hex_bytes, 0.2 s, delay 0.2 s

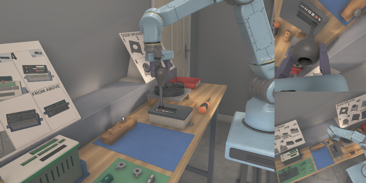R 56 175 739, 0 100 0, -95 0 -30, 54. Base. Camera 379, -2 31 95, 100 7 0

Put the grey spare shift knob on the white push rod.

77D7DB801802803D525C7800800800
